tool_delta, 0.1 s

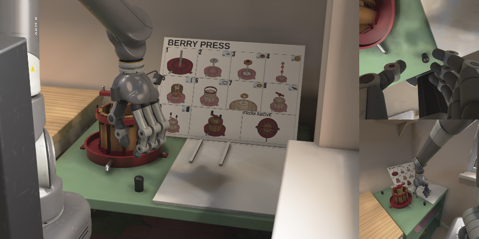R -101 570 1327, 4 100 -3, 76 -5 -65, 50, tips 0 -39 175, 30 34 178, 0 34 178, -30 34 178. Base. Camera 683, 0 36 93, 100 -1 0

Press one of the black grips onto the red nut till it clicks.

R485520539498501500494t500506499i500497500m500497499r500497500 B500500500
